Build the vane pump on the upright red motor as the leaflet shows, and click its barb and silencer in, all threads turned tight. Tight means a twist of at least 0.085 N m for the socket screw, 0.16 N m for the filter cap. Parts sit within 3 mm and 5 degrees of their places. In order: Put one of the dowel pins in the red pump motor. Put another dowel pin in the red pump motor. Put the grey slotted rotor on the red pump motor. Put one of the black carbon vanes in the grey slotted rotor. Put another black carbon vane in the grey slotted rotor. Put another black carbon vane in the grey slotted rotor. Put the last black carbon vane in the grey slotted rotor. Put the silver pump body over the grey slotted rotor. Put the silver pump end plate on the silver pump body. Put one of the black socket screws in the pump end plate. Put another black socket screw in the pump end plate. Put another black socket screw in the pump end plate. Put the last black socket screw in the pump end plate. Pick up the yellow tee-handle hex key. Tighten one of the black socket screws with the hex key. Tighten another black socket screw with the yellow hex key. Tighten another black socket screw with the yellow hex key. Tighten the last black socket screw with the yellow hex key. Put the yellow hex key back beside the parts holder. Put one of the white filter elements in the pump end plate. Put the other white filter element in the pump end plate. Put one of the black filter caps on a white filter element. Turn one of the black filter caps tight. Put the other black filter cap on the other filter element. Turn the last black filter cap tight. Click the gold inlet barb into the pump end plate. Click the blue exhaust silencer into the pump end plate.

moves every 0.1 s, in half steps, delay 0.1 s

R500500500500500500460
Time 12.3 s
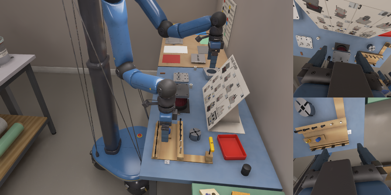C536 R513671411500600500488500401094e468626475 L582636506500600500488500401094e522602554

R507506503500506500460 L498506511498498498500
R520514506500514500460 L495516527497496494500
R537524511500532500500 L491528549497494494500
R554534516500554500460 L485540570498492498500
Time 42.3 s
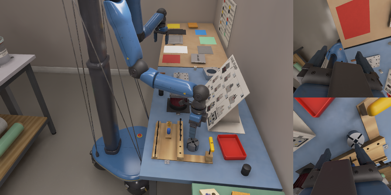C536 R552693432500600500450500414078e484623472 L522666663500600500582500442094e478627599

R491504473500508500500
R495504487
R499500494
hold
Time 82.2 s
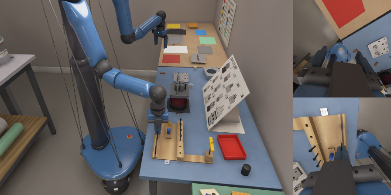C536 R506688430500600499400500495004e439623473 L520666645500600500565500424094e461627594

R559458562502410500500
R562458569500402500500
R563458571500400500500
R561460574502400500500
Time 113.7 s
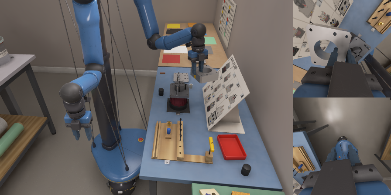C536 R427666400500600500400500501040e428627477 L562648505508599493404506472029e505622557

B465470565
B466470565
B467471562
B469473557
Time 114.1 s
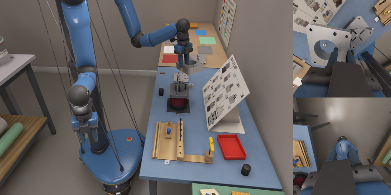C536 R435666395500600500402500481040e421627472 L546648526509599495412506453029e481622566

B473477550
B478482540
B483488529
B490493517
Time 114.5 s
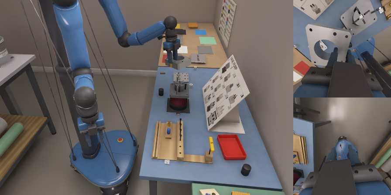C536 R441666393500600500406500467040e416627467 L532648539510599496420506441029e460622569

L505496503
hold
hold
hold
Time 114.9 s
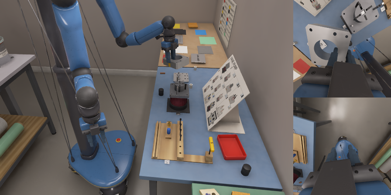C536 R442666393500600500406500465040e415627466 L531648540510599496421506440029e456622569

hold
hold
L492494479502514498500 B500500500
L494498456504528501500
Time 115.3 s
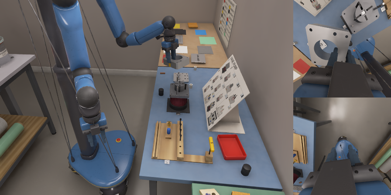C536 R442666393500600500406500465040e416627466 L531648540510599496420506441029e457622569

L498498437505538503500
L500498427505548503500
L497496421507552503500
L495494422506550501500
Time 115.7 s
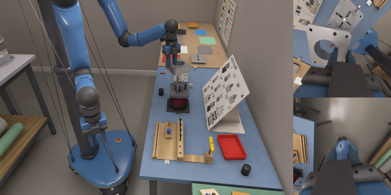C536 R443666393500600500406500465040e416627466 L530650526504600496405503470029e460620564

L495494423506548501500
L497498431506546501500
L499502453504534499500
L499504476502518498500
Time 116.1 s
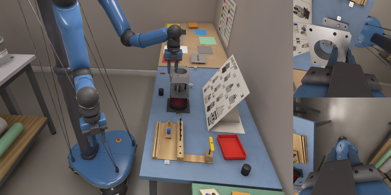C536 R442666393500600500406500465040e416627466 L530651509500600501400500507029e466615554

L500502492499508496500
L500496498
hold
hold
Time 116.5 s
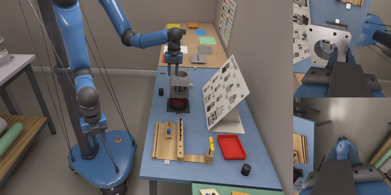C536 R443666393500600500406500465040e416627466 L530653507500600501401500513029e467614552

hold
hold
hold
hold
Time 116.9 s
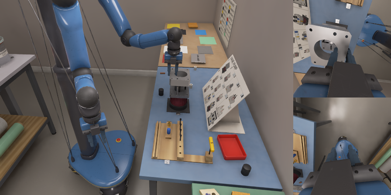C536 R442666393500600500406500465040e416627466 L530653507500600501401500513029e467614552

L500490502
hold
L500490502497500496500
hold
L498492500
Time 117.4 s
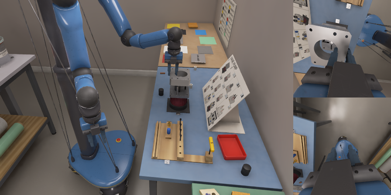C536 R442666393500600500406500465040e416627466 L530653507500600500401500513029e467614552

hold
L500498500
L504506501501500494500
L504508501
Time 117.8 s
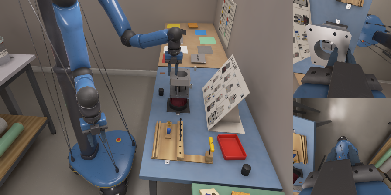C536 R442666393500600500406500465040e416627466 L530653507500600500401500513029e467614553

L500502500
L498498500
L498500500
L498502500
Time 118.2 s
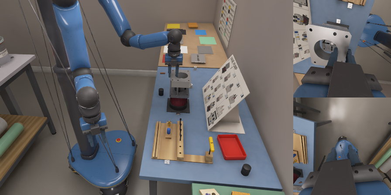C536 R442666393500600500406500465040e416627466 L531656507501600500401501513029e466614553

L500502500
L500500500
hold
hold
